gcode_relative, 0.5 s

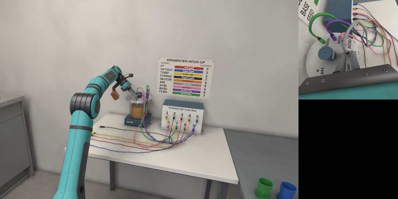R 936 68 252, 20 -66 -72, -95 -31 2, 14. Camera -336 -468 652, 91 30 -30, 33 -94 4

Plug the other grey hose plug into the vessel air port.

G91 G1 X1.8 Y-2.4 Z-19.2 A1.0 B0.2 C0.1 S0.2
